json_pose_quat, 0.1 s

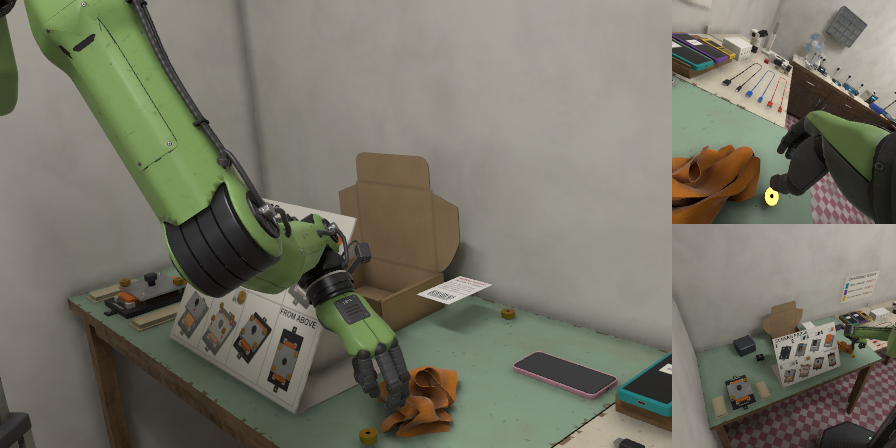R 210 -437 75, -1 -10 -100, -76 -65 7, 33, tips 15 23 125, 24 71 126, 7 71 125, -10 40 66. Base. Camera -593 -587 528, 94 22 -26, 20 -97 -10
{"arm": {"position": [0.210, -0.437, 0.075], "rotation": [0.047, 0.908, -0.416, 0.016], "gripper": 0.033, "thumb": [0.015, 0.023, 0.125], "index": [0.024, 0.071, 0.126], "middle": [0.007, 0.071, 0.125], "ring": [-0.010, 0.040, 0.066]}, "base": [0.000, 0.000, 0.000]}

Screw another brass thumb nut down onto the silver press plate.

{"arm": {"position": [0.218, -0.410, 0.062], "rotation": [0.022, 0.902, -0.432, 0.004], "index": [0.023, 0.070, 0.126]}, "base": [0.000, 0.000, -0.001]}
